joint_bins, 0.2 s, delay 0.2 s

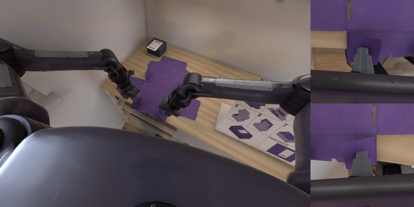R joints 82 22 -106 108 -57 -13 0, 375 32 40, 4 27 -96, -15 -95 -27, 0. L joints 89 62 -113 110 -58 4 -52, 405 220 41, -5 -26 -96, -15 -95 27, 0. Torso joints 738. Base. Camera 116 18 630, 45 12 -88, 26 -97 0

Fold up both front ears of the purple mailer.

127 114 126 115 117 132 132 0 126 118 126 126 123 117 137 3 127 128 128 128
